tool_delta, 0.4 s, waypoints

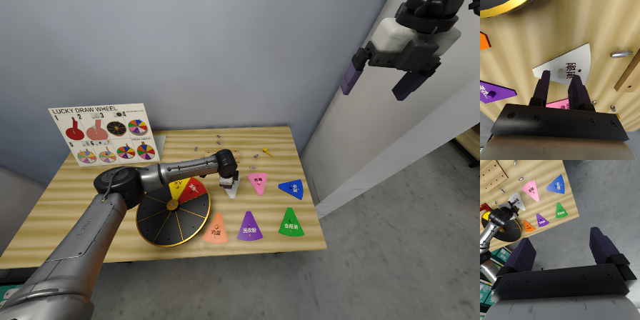R 276 190 307, 0 100 0, 98 0 -18, 94. L -54 675 327, -1 100 0, 11 0 99, 34. Base. Head 11 56. Camera 737, 0 83 56, 100 0 0

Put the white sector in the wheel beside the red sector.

R500499500500500500500 L489504506499499501500 B500500500
